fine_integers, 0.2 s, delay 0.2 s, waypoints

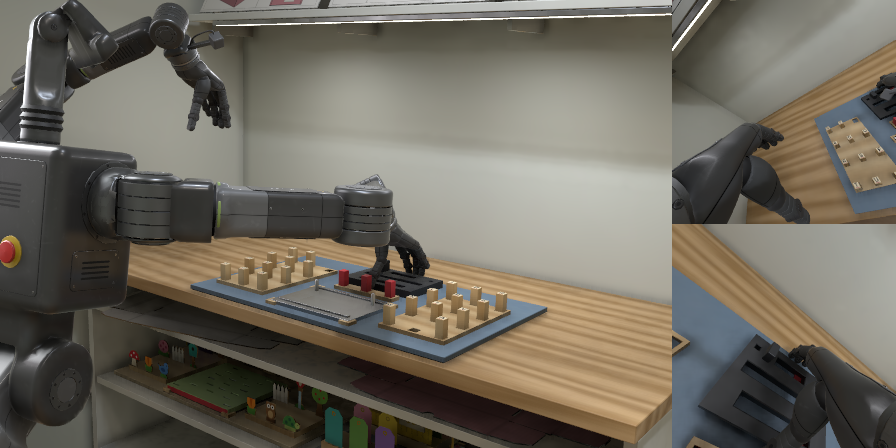R 666 -349 24, 0 0 -100, 98 -21 0, 96, tips 15 -25 115, 21 119 116, 4 120 117, -12 120 113, -28 116 94. L 514 17 345, 0 0 -100, -100 0 0, 96, tips 15 12 123, 21 -106 124, 4 -106 125, -13 -107 122, -28 -104 102. Base. Camera -835 -1013 466, 87 46 -19, 47 -88 2
66649,-34896,2370,24457,19674,-48,9600,1511,-2489,11526,2119,11886,11647,413,11958,11740,-1215,11976,11307,-2783,11570,9359,51402,1712,34512,22216,-22200,-43,9600,1506,1199,12309,2108,-10566,12423,399,-10620,12530,-1253,-10689,12155,-2813,-10439,10221,0,0,0

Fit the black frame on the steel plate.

66702,-34886,2215,24455,19671,-45,9600,1512,-2086,11823,2119,11057,12151,414,11335,12121,-1214,11510,11685,-2783,10972,9849,51351,1729,34535,22216,-22199,-21,9600,1506,1198,12309,2108,-10566,12423,399,-10620,12530,-1253,-10689,12155,-2813,-10439,10221,56,26,7
